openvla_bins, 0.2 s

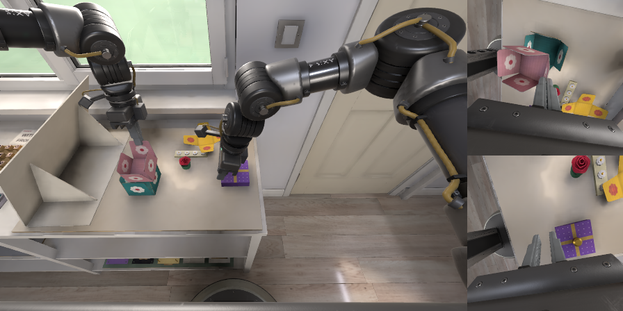R -37 51 572, -28 61 74, 1 -77 64, 18. L -284 -45 577, 0 77 64, -2 -64 77, 0. Base. Head 0 50. Camera 602, 0 -64 -77

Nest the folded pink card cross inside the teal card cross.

128 128 128 128 128 128 41 112 123 132 124 128 128 0 128 128 128 128 128
